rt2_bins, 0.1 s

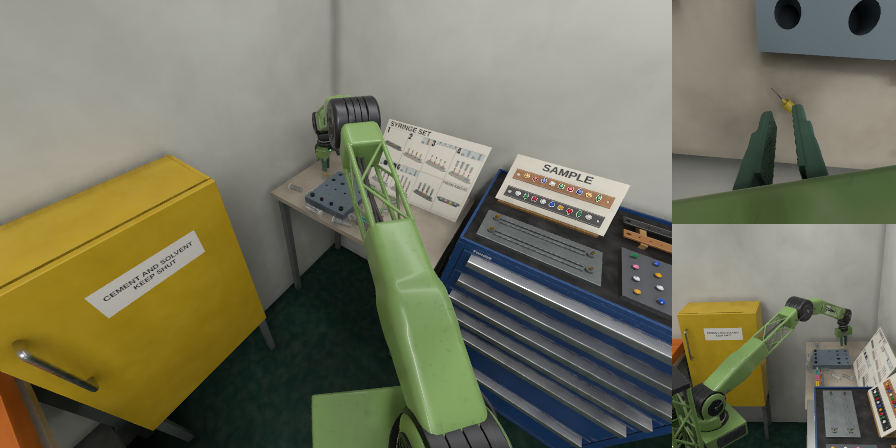R 1139 135 28, 6 -1 -100, -91 41 -6, 20. Base. Head -5 44. Camera 22 187 741, 72 -6 -69, -9 -100 0

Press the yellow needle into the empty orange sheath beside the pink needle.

0 128 128 129 127 125 104 207 128 128 128 128 128
